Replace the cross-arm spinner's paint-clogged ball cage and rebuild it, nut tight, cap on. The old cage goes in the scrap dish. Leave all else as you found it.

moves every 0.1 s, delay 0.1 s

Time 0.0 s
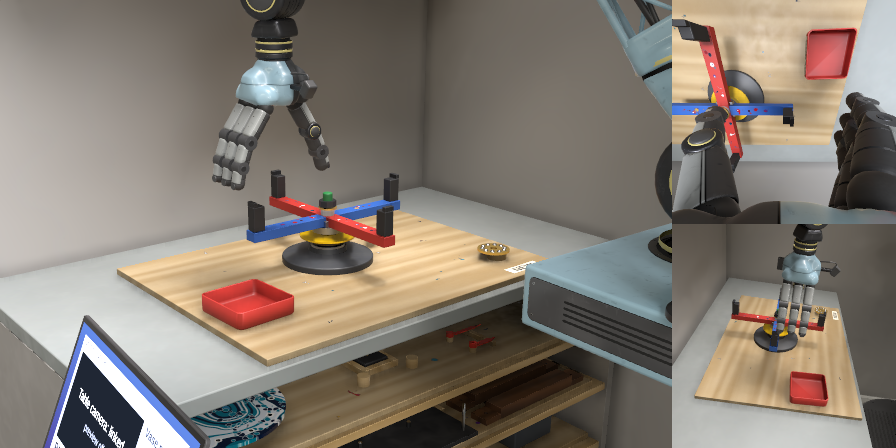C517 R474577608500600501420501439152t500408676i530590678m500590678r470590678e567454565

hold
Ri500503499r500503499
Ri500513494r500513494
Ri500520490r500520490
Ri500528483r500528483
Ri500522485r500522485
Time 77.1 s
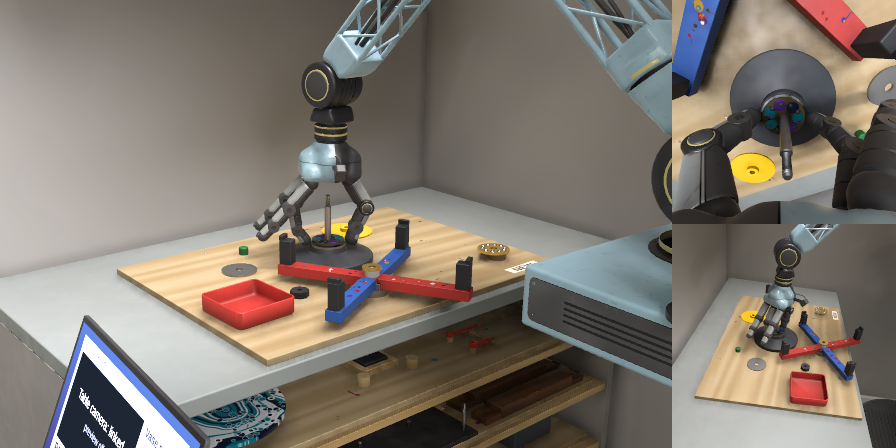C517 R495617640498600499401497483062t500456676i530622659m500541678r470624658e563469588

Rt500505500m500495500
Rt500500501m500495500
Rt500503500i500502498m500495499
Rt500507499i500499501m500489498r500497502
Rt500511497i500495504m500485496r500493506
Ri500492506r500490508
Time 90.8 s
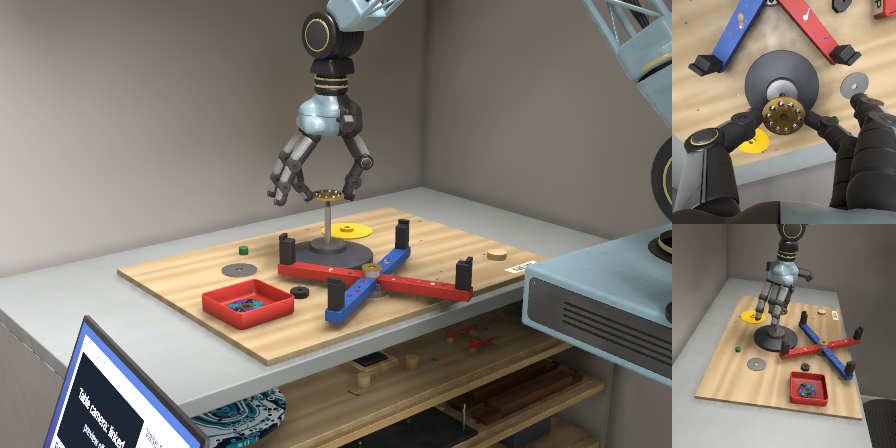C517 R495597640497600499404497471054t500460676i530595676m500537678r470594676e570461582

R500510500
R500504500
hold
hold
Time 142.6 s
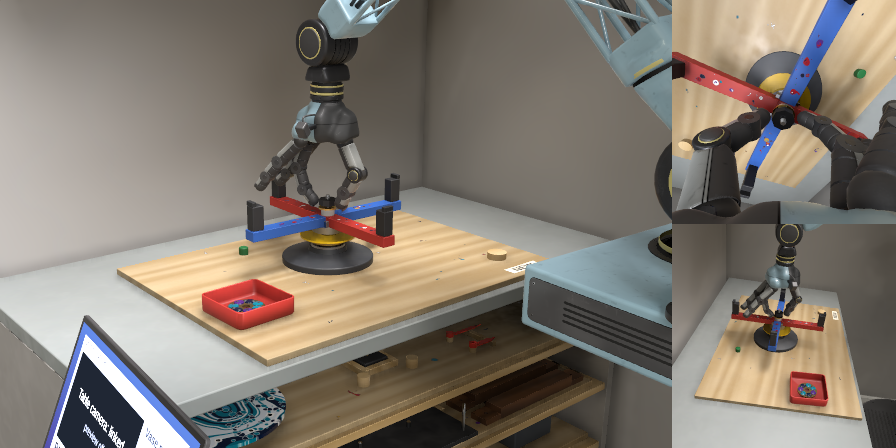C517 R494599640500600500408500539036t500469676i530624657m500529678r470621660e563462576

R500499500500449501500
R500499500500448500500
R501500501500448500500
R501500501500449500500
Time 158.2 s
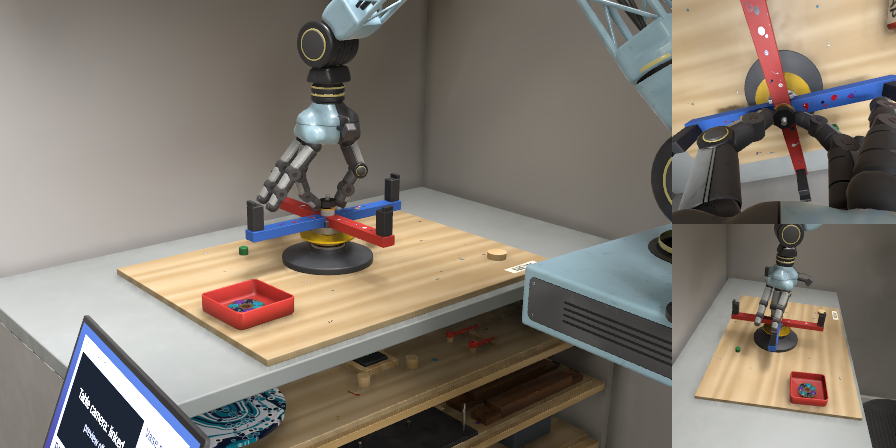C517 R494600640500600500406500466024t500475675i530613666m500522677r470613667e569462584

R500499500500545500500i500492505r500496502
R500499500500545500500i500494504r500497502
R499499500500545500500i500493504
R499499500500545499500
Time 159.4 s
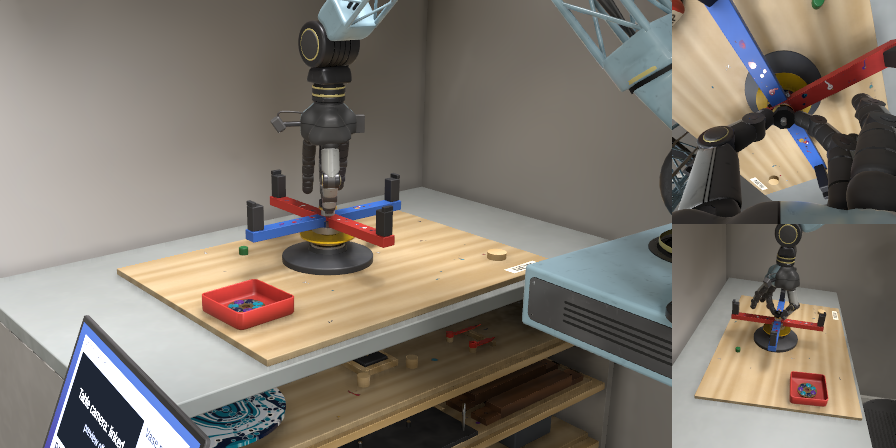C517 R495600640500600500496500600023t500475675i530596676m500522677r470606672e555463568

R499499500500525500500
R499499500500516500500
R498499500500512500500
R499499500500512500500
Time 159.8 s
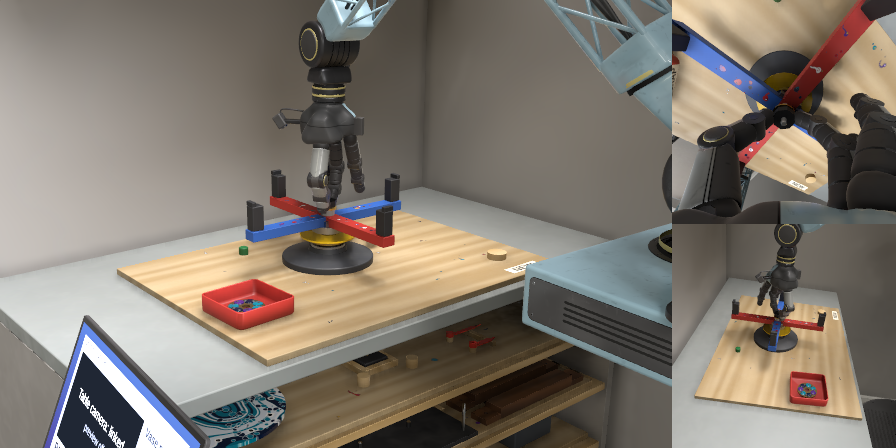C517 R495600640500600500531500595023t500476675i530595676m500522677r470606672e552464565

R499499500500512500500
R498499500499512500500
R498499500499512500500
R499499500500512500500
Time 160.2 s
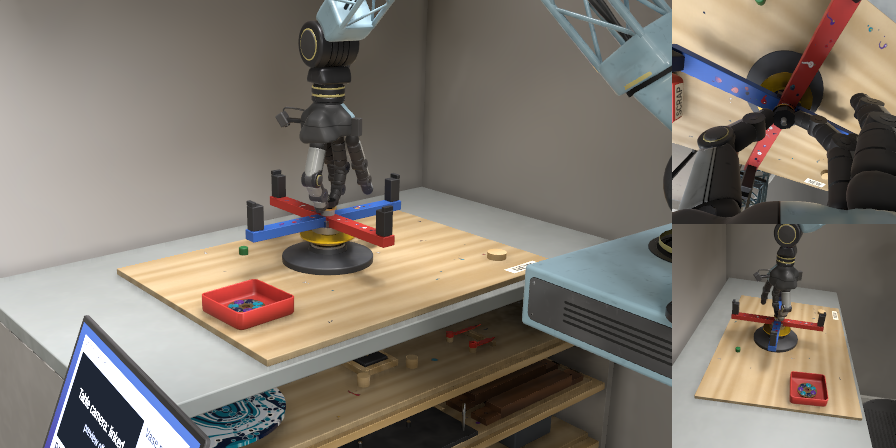C517 R495600640500600500546500589023t500476675i530595676m500522677r470606672e550464563

R499499500500512500500
R498499500500512500500
R498500500499512500500
R499499500500512500500
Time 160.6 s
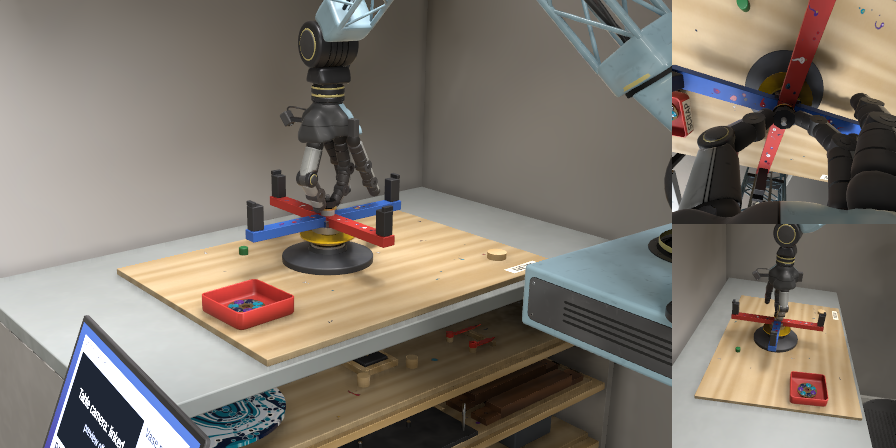C517 R495600640500600500561500579023t500476675i530595676m500522677r470606672e548465562

R499499500500512500500
R499499500500512500500e494503494
R498500500499513501500
R498499500499513501500
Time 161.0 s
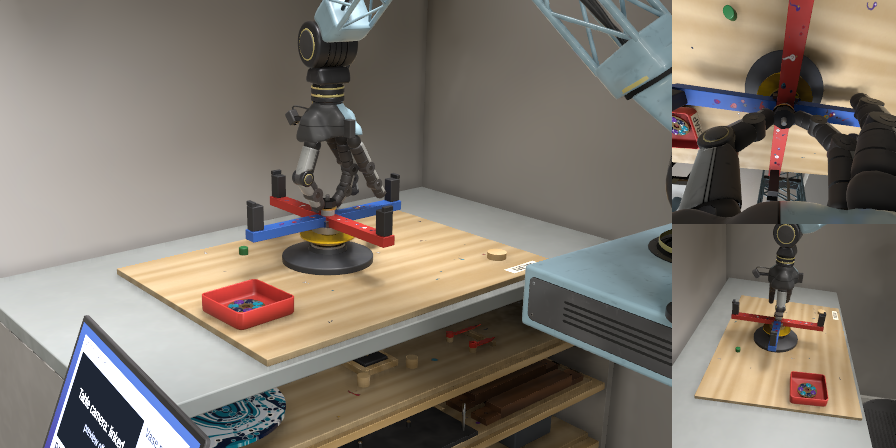C517 R495600640500600500573500569023t500476675i530595676m500522677r470606672e547466560

R499499500500513500500
R498499500500510500500
R499499500500508500500
R500500500500500500500
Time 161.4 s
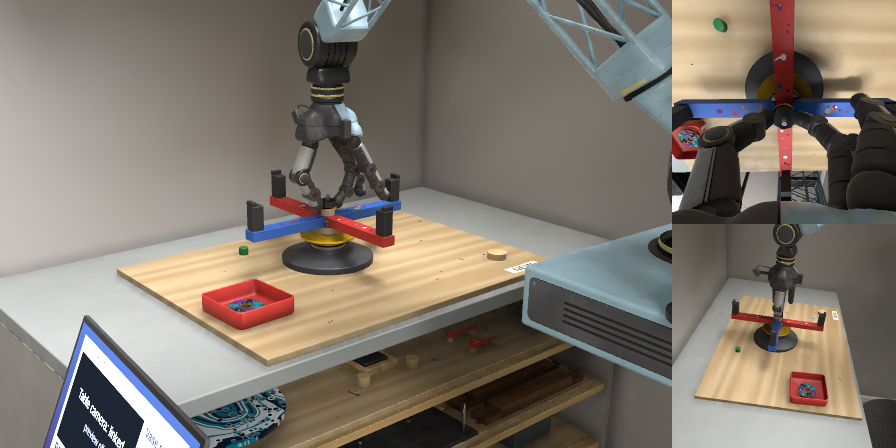C517 R495600640500600500582500557024t500476675i530595676m500523678r470606672e545467558

hold
hold
hold
hold
R500499500500497500500t500529487m500457477r500502499
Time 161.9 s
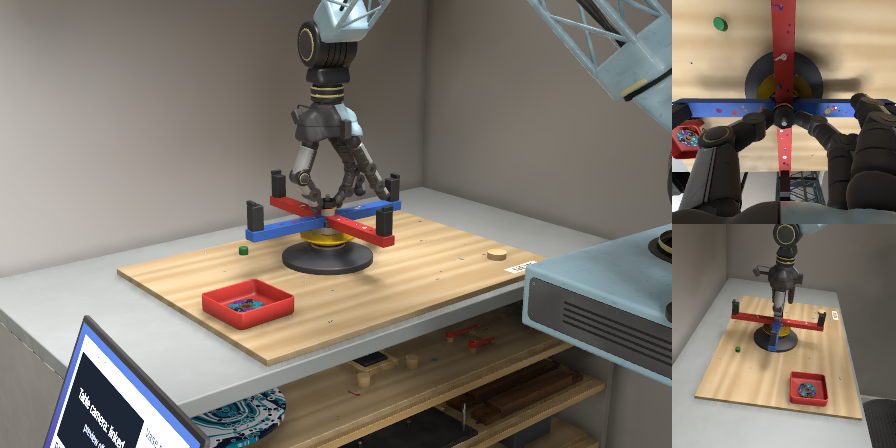C517 R495600640501600501581499559024t500476675i530595676m500523678r470606672e545467558

R500499500500494500500t500513495m500479492r500501499
Rt500499500m500499500r500499500
R500499500499499501500m500501500r500499500
Rt500499500
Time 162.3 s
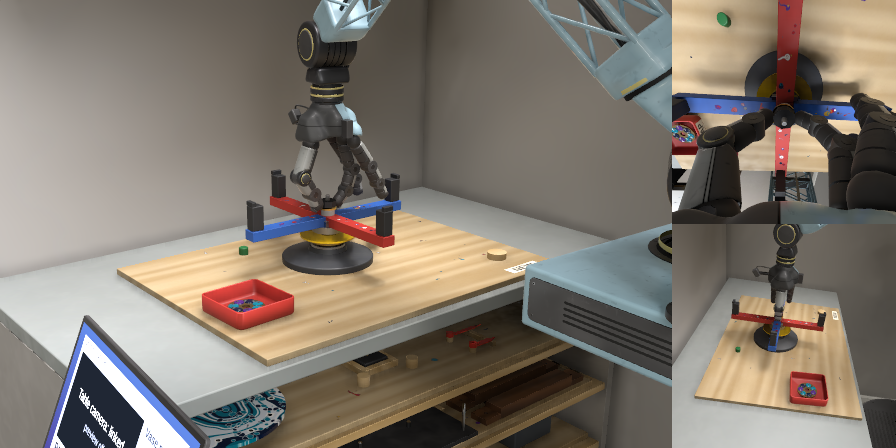C517 R495599640501600501577499563026t500474675i530595676m500524678r470605672e546466558

Rr500501500
R500500500500500500500t500499500m500501500
Rt500494500i500505497m500505500r500503498
Rt500492500i500516491m500506500r500510493
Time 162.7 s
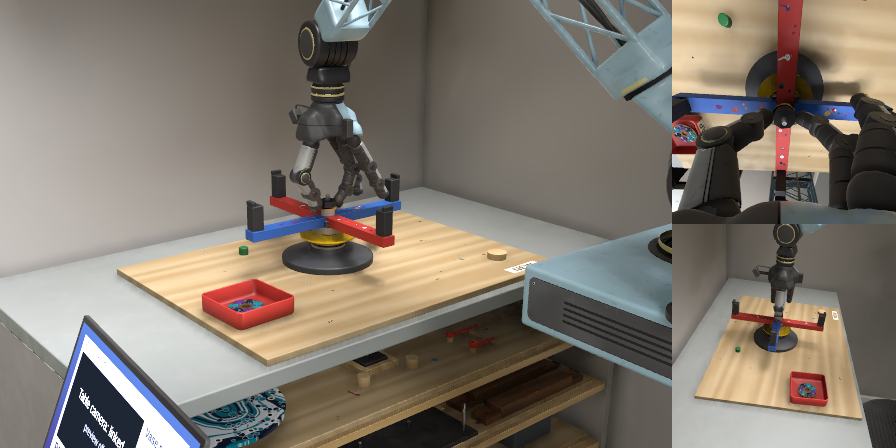C517 R495599640500600500577500563030t500473675i530595676m500526678r470607671e546466559

Rt500494500i500517491r500508495
Rt500498501i500521487m500502500r500515489
R501495500i500515489
R501486500i500511492r500509492
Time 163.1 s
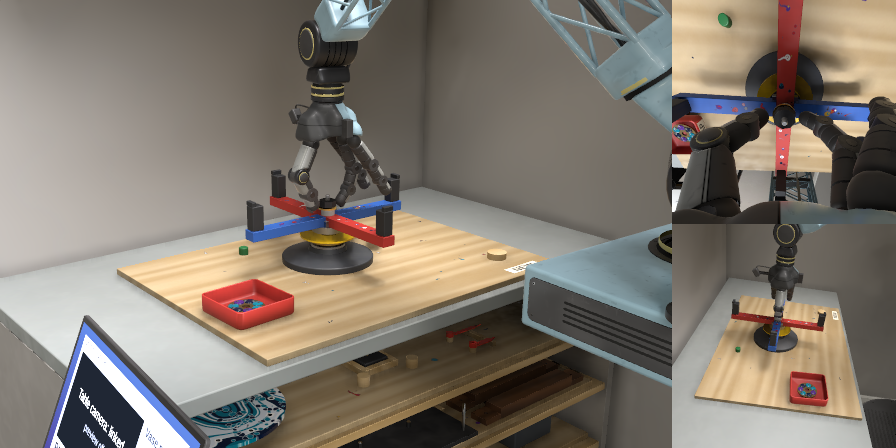C517 R495599640500600500577500563041t500467676i530616664m500531678r470617663e546466559

R500479500r500505495
R500478500499500500500i500503497
R500484501
R501491501r500501499
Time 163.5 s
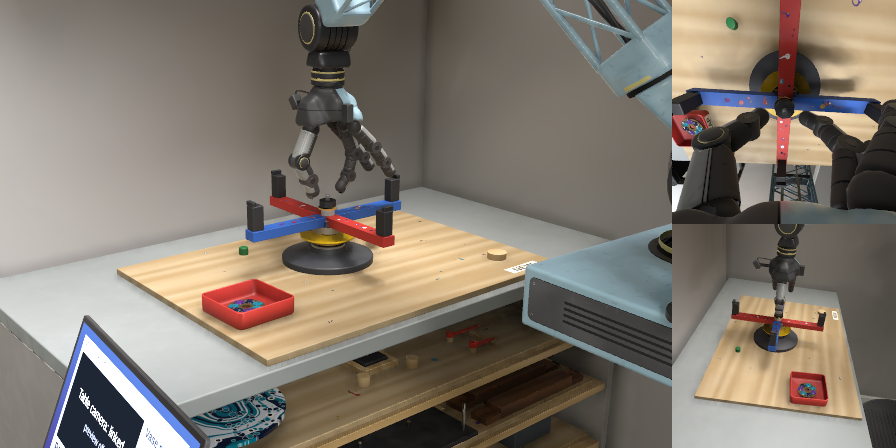C517 R495592640500600500578500563040t500467676i530623658m500531678r470624657e548464557

hold
Ri500501500
hold
hold
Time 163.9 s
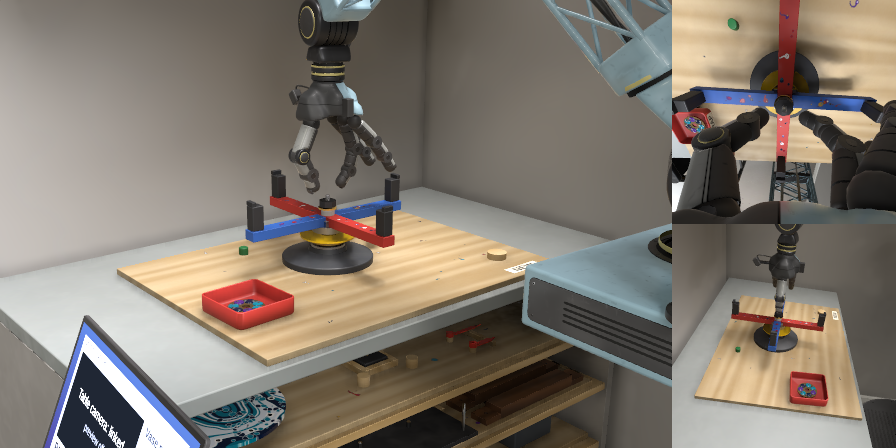C517 R495591640500600500578500563040t500467676i530625656m500531678r470624657e549463557

Rt500491503m500508503
Rt500472506m500527505
R500500500t500453503m500544503
Rt500449497m500548497
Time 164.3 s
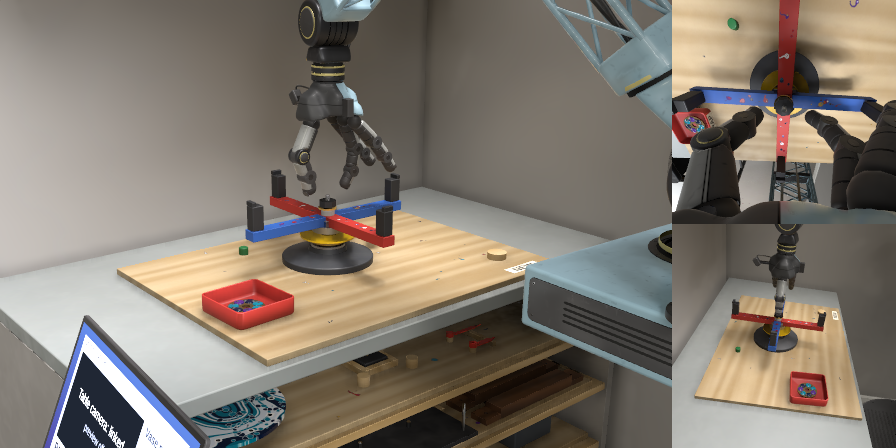C517 R495591640500600500578500563072t500452681i530625657m500547683r470624657e549463557

Rt500464494m500535494
Rt500480494
Rt500490497m500507498
Rt500495498
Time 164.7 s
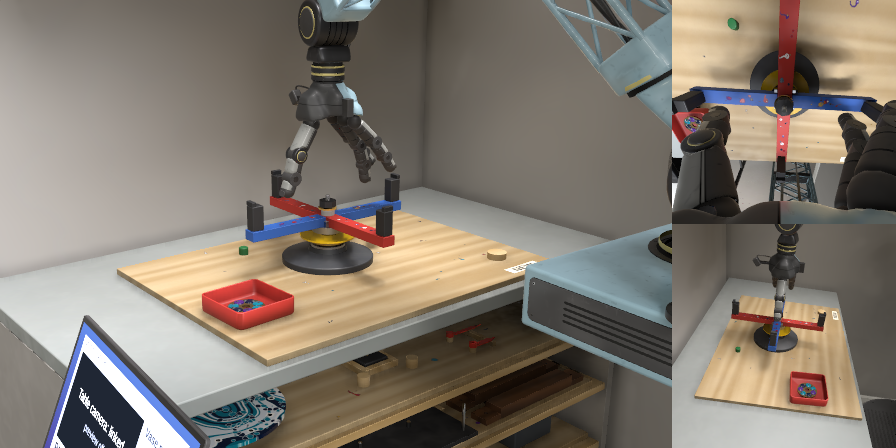C517 R495591640500600500577500563152t500410677i530625657m500589678r470624657e549463557

R500499500t500500499m500498500
R499495500500498500500t500505500m500494500
R497491501500496500500t500508500m500491500
R491489502500490500500t500510500m500490500
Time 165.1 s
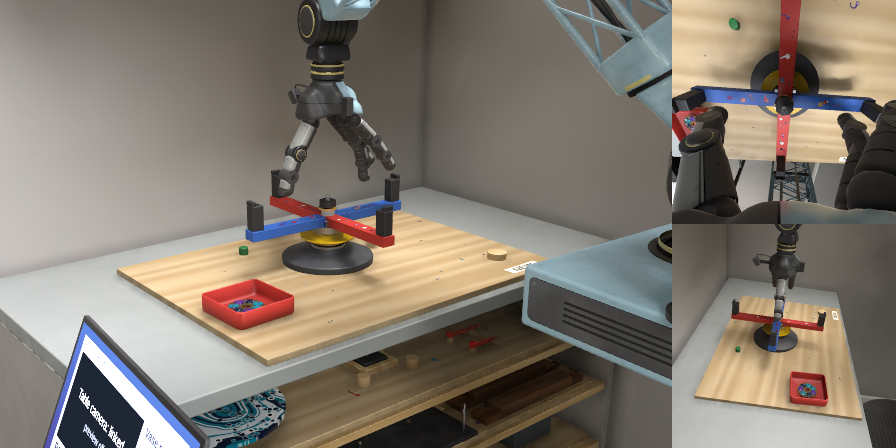C517 R494589640500600500576500565151t500411676i530625657m500586678r470624657e549463557

R484490503501484500500t500510499m500490499
R477495504501477500500t500509499m500490499
R473499504501473500500t500507500m500490500
R471503506500470500500t500506500m500489500
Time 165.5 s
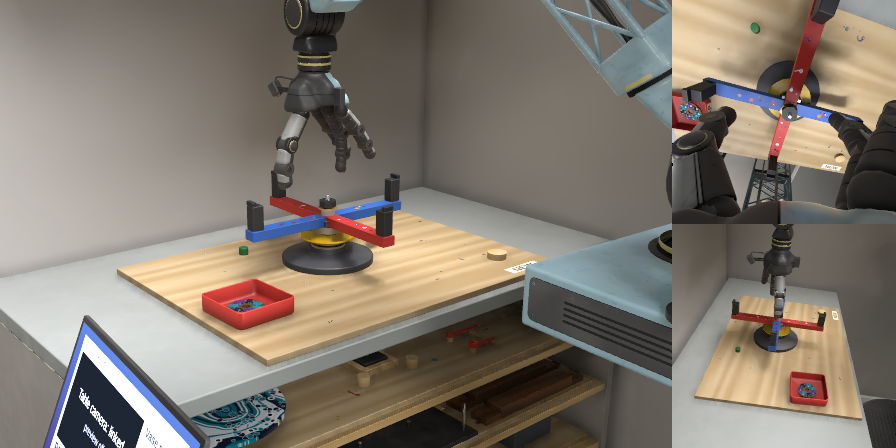C517 R488586641501600500558499581126t500423676i530625657m500572678r470624657e549463559

R470504507501469500500t500507500m500489501
R470505506501469501500t500507499m500489500
R470504505501469501500t500508499m500489500
R470505505501469501500t500508500m500489500
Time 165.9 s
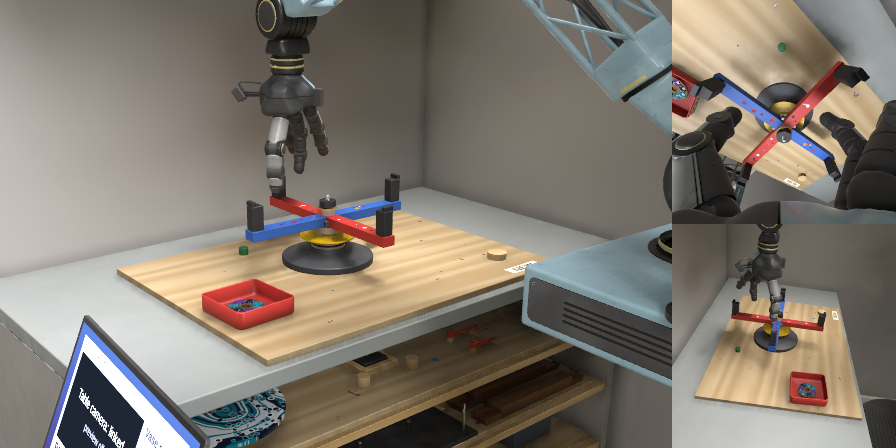C517 R475588644500600501519498598106t500430676i530625657m500559678r470624657e545469564

R470507506501470501500t500508500m500488499
R470512505501470501500t500509500m500488494
R471517506501470501500t500510500m500488489
R474527505501473501500t500510500m500489486
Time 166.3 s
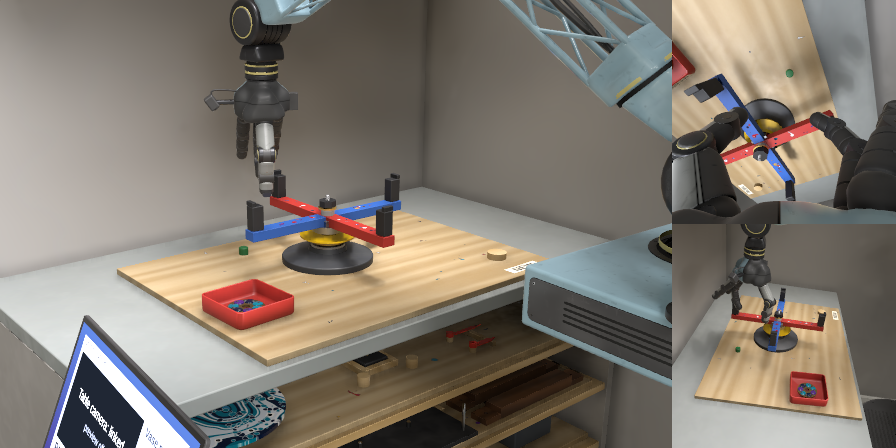C517 R463591646499600502476498597081t500439676i530625657m500544675r470624657e541475571

R478535505501477501500t500509500m500490488
R485541503501484501500t500509498m500491492
R490541502500490501500t500510493m500490497
R496537501t500511488m500494499
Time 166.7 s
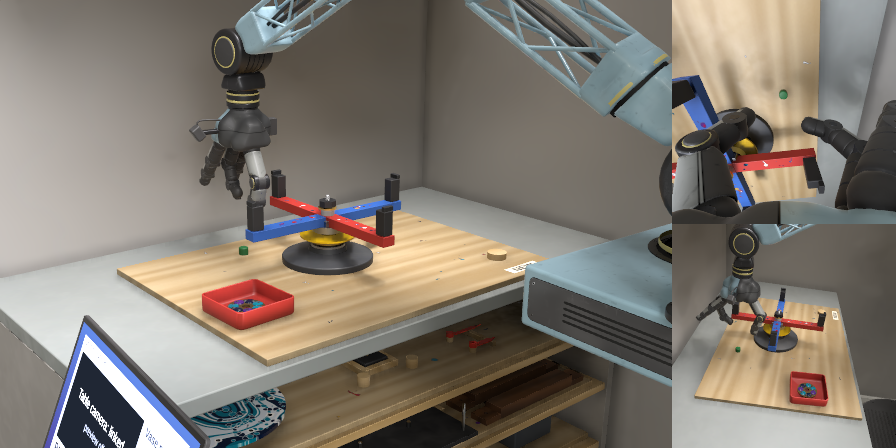C517 R455605648499600503449497586058t500450675i530625657m500531660r470624657e536485577

R499530500500499500500t500511484m500495500
R500521500t500510488m500495500
R500513499t500509493
R500507500t500507498
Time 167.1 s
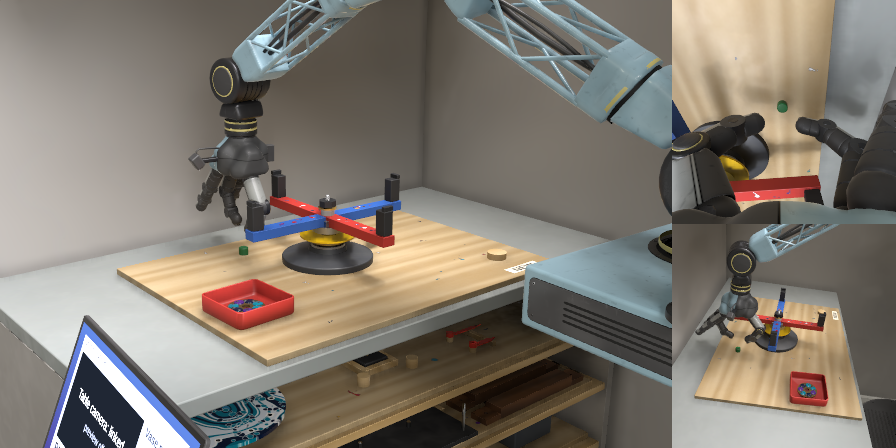C517 R454617648499600502447497585036t500465659i530625657m500524660r470624657e533492580

Rt500506500
Rt500506501m500499500
Rt500506500
Rt500505500
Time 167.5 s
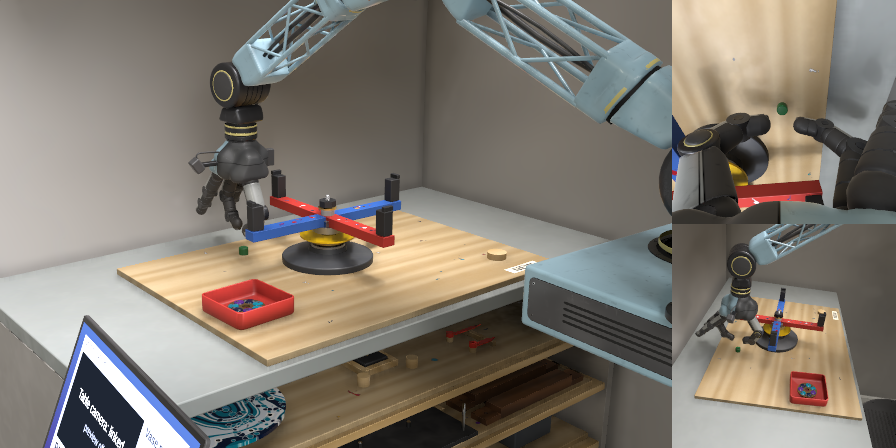C517 R454618648498600503447497585027t500472658i530625657m500522660r470624657e532493581

Rt500501499m500496499r500500501
Rt500504497i500497503m500490495r500497503
Rt500501500i500499500m500501500r500500501
Rt500501501i500500499
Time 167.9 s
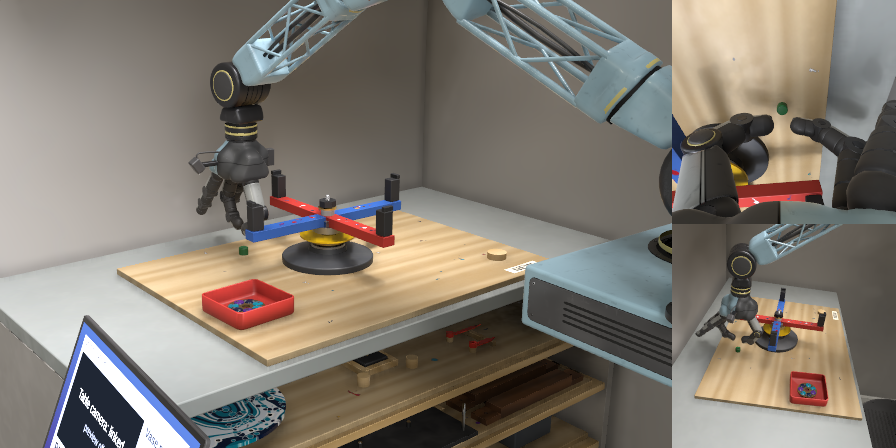C517 R454618648498600503447497585017t500476657i530624658m500516658r470623658e532493580

Ri500502498
hold
R501505500
R501515500
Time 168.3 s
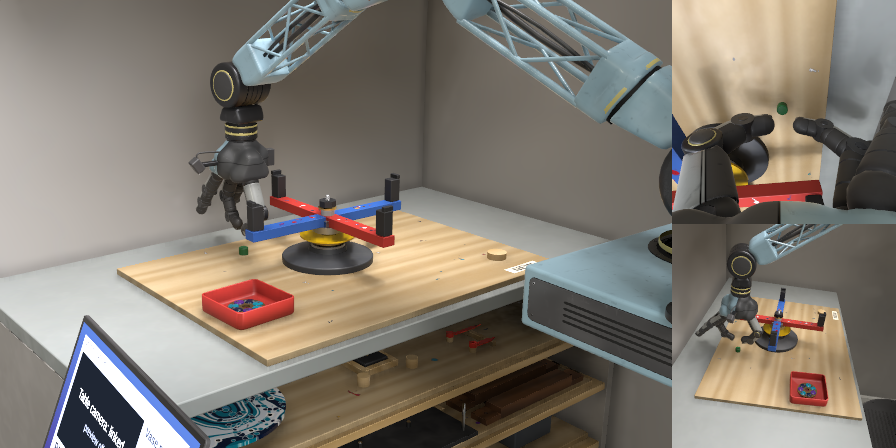C517 R454618648498600503447497585022t500476658i530625656m500522660r470624657e532493580

R501522499t500505500m500497500e494509500
R501522499t500507500m500495500e494509500
R500514499e496506499
Rm500495500
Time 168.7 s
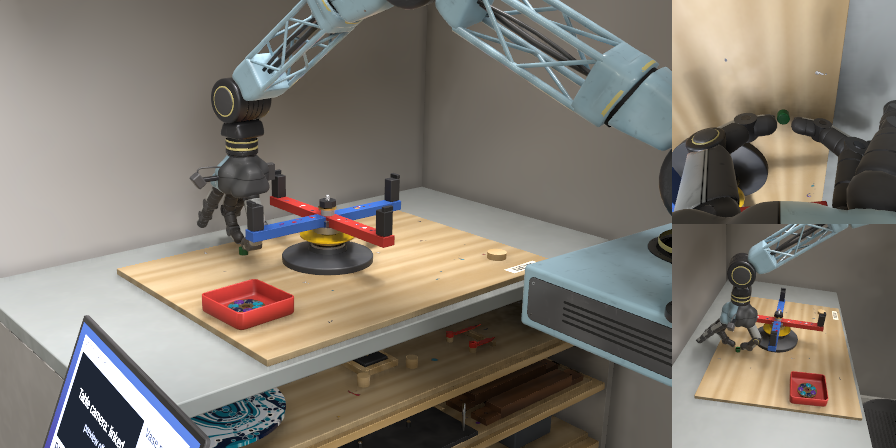C517 R454625647498600503447497585015t500480658i530625657m500519660r470624657e530496581

Rt500503500m500495500
Rt500499500m500499500
R501500500t500501498i500497502m500496498r500498502
Rt500502497i500494505m500495497r500495504
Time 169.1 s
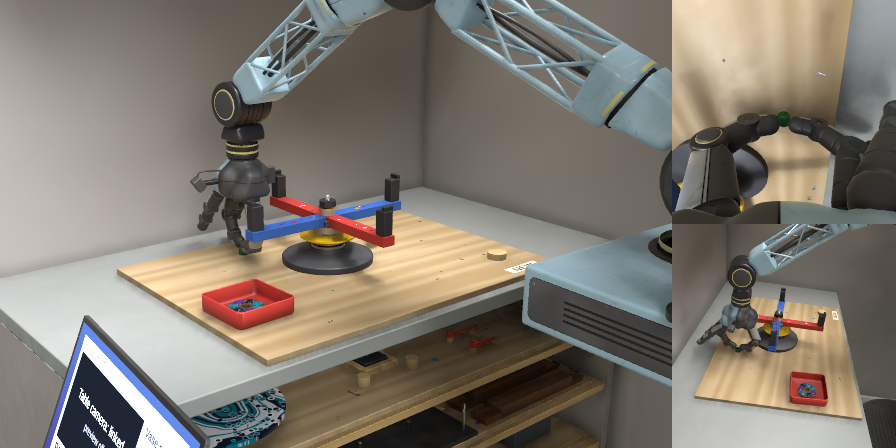C517 R454626647498600503447497585010t500482659i530625657m500516660r470624657e530496581

Rt500505497i500493506m500493497r500494505
Rr500495504
Ri500494505m500492496r500493505
Rt500506497i500493505m500491495r500493505
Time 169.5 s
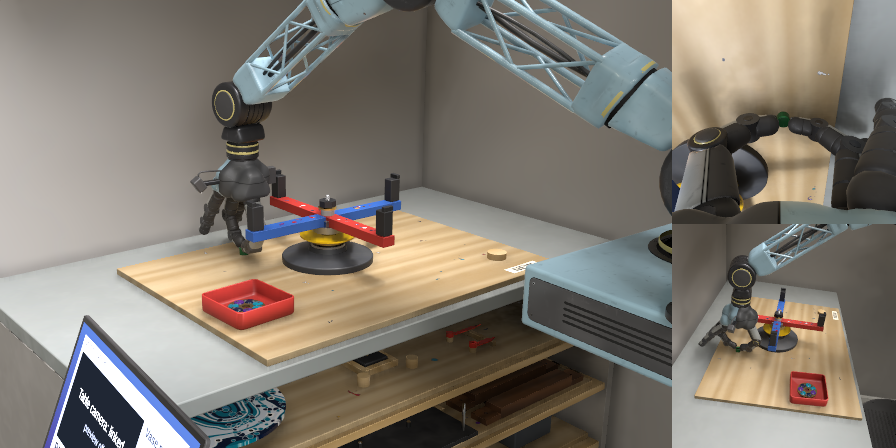C517 R455626647498600503447497585010t500482658i530618663m500515660r470619662e530497581

Ri500493505m500490495r500493505
R500498500t500507497i500494504m500489495r500494504
R500491500t500507496i500495503m500488494r500494504
R500480500t500508496i500495503r500495503
